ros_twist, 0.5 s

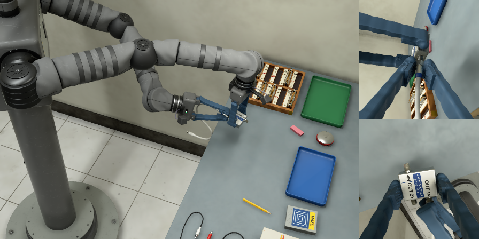R 718 -220 925, -3 3 -100, -72 -70 0, 54. L 681 -197 919, 94 -26 -20, -21 -1 -98, 10. Camera 243 -1366 2241, 15 66 -74, 98 -21 2

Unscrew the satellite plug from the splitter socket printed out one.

right_twist: {linear: {x: 0.000, y: 0.000, z: 0.000}, angular: {x: 0.00, y: 0.00, z: 0.00}}
right_gripper: {position: 0.044}
left_twist: {linear: {x: -0.002, y: -0.003, z: -0.005}, angular: {x: -1.08, y: 1.12, z: 0.22}}
left_gripper: {position: 0.007}
